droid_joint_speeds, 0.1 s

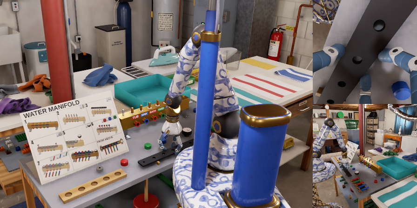R joints -16 24 11 139 -13 18 15, 330 133 25, 0 1 -100, 92 39 0, 50, tips 0 -40 146, 23 16 146, -26 16 145. Torso joints 581. Base. Camera -935 529 856, 88 -22 -41, -24 -97 2

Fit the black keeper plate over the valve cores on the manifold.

[0.08, -0.16, 0.09, 0.01, 0.07, 0.15, -0.06, 0.79, 0.000, 0.037, -0.011, -0.018, -0.014, -0.008, 0.000, -0.010, 0.000, 0.001, 0.000, 0.000, 0.00]
